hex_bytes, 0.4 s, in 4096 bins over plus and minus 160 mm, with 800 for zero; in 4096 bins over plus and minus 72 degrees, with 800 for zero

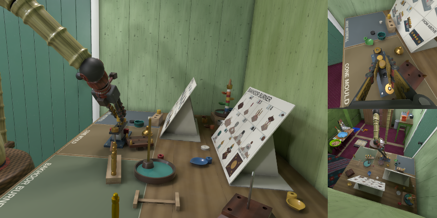R -183 257 960, 21 73 65, 95 0 -31, 22. Base. Camera 374, 1 22 97, 100 -6 0

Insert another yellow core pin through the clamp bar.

771801897800800800E91800800800
